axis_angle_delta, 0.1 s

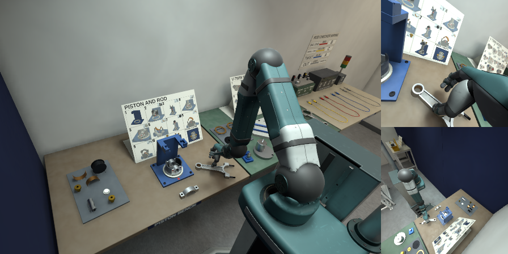R -34 -407 68, 16 -12 -98, -52 -86 2, 42, tips 15 20 124, 23 77 125, 6 77 125. Base. Camera 529 139 856, -47 -64 -61, -85 52 10

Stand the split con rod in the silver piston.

position: -1.4 1.0 -0.5; rotation: -0.11 -0.40 -0.91 6.1; gripper: 4.6; thumb: 0.0 -0.3 0.1; index: 0.0 0.1 0.1; middle: 0.0 -0.1 0.0
base: 0.0 0.0 0.0
